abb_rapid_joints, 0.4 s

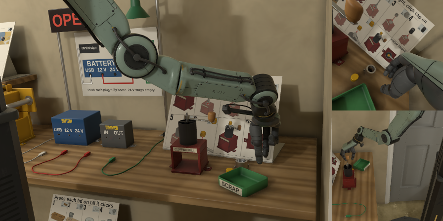R joints 41 25 50 37 -60 -72, 591 -285 61, 0 2 -100, 96 29 0, 32, tips 19 30 149, 30 80 150, 8 83 150, -13 48 79. Torso joints 830. Camera -367 -731 494, 74 63 -25, 63 -77 -8
MoveAbsJ [40.5,25.2,50.1,36.6,-59.6,-71.8], vmax, fine, tool0;
g_MoveTo 32.3;
Set_thumb [19.2,30.0,149.2];
Set_index [30.4,79.6,150.2];
Set_middle [8.2,83.1,149.9];
Set_ring [-13.2,48.3,79.2];
Set_torso [829.8];

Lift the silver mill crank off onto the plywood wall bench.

MoveAbsJ [39.4,18.6,71.4,33.3,-72.4,-60.5], vmax, fine, tool0;
g_MoveTo 39.8;
Set_thumb [19.2,26.6,148.8];
Set_index [30.3,86.0,149.7];
Set_middle [8.2,84.7,149.9];
Set_ring [-13.2,48.4,79.4];
